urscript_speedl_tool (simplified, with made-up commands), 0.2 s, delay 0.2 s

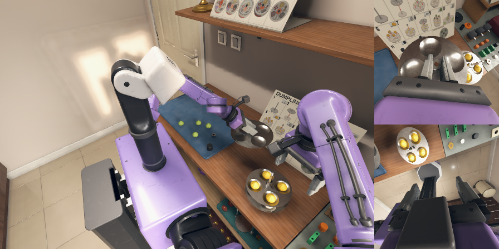R 239 465 303, 0 100 0, 43 0 -90, 94. L 225 608 629, 74 67 -4, -7 1 -100, 22. Base. Camera 863, -7 66 75, 99 10 0

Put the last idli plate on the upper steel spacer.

right: speedl(in_tool([0.000, 0.000, 0.000, 0.00, 0.00, 0.00]), a=5)
right: rq_move(0)
left: speedl(in_tool([0.074, 0.221, 0.087, -0.40, 0.01, 0.35]), a=5)
left: rq_move(255)
set_base([0.000, 0.000, 0.00])
